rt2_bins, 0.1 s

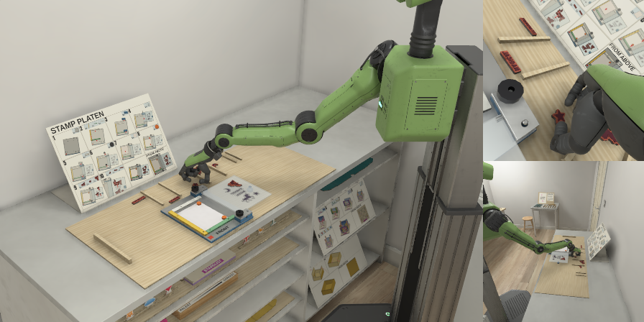R 679 -274 15, 0 0 -100, 96 -28 0, 16, tips 17 25 107, 17 68 108, 6 43 74, -10 40 66. Base. Camera 603 1444 1067, -4 -87 -49, -100 4 2

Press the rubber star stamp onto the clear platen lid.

0 128 128 125 128 128 128 213 128 128 128 128 128 128 128 128 128 128 128 128 128 128 128
